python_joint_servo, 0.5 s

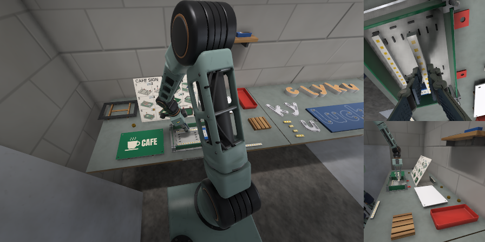R joints -12 33 8 119 -39 44 -39, 429 26 73, 0 -39 -92, 100 0 0, 13. Torso joints 379. Base. Head -8 50. Camera -5 124 691, 63 -9 -77, -15 -99 0
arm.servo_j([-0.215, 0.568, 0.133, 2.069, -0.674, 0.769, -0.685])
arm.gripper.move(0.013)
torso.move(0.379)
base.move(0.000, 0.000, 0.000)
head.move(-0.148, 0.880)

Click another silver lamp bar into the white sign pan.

arm.servo_j([-0.246, 0.660, 0.096, 2.067, -0.733, 0.688, -0.614])
arm.gripper.move(0.000)
